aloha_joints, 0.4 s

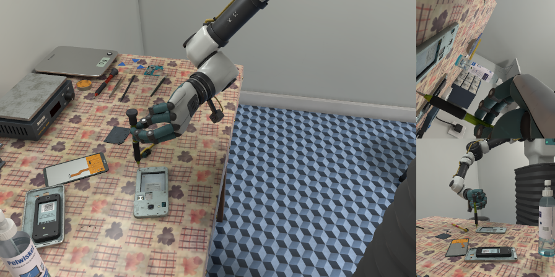R joints -44 69 65 -148 -57 135, 293 -574 120, 89 -40 -20, 41 91 1, 4, tips 15 37 124, 24 57 125, 6 57 125, -10 37 58, -21 40 53. Torso joints 401. Camera 508 -36 577, -45 -62 -65, -82 58 1
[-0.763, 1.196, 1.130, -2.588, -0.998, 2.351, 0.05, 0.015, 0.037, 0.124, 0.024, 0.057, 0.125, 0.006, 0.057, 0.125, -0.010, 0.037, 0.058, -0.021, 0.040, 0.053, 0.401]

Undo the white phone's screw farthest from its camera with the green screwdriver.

[-0.908, 1.253, 1.263, -2.236, -0.932, 2.122, 0.00, 0.018, 0.064, 0.112, 0.021, 0.044, 0.120, 0.005, 0.042, 0.117, -0.010, 0.037, 0.058, -0.021, 0.041, 0.053, 0.401]
